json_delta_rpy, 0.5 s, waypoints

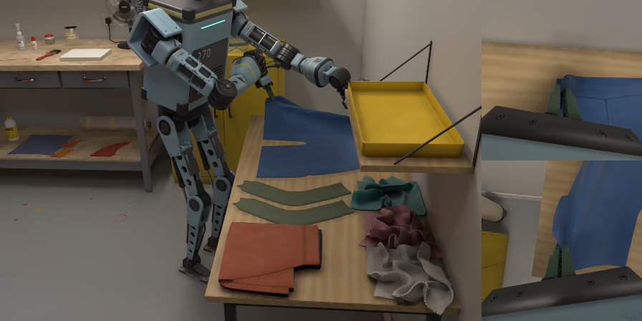R 299 167 925, 29 28 -92, 72 -70 1, 3. L 705 255 866, 53 14 -84, 25 -97 0, 7. Base. Camera 1391 -1768 1717, -49 75 -45, 84 54 -4

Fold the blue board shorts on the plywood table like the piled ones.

{"right": {"position": {"x": 19.8, "y": -54.9, "z": 69.6}, "rotation": {"roll": 3.9, "pitch": -3.3, "yaw": -13.9}, "grip": 0.00}, "left": {"position": {"x": 2.7, "y": -16.2, "z": 25.2}, "rotation": {"roll": 0.3, "pitch": -1.8, "yaw": 2.5}, "grip": 0.06}}
